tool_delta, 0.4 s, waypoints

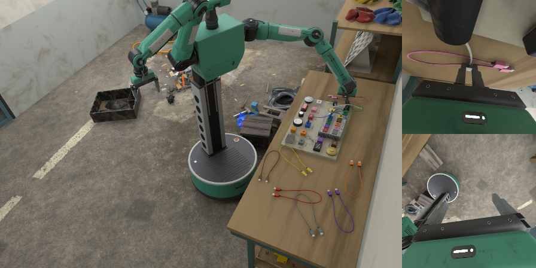R -390 961 1354, 0 100 0, -85 0 -52, 110. L 813 1449 1790, 24 82 53, -91 0 41, 15. Base. Camera 1471, -8 68 73, 99 12 0

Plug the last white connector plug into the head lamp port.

R500500500500500500500 L440525396486541467485 B500500500
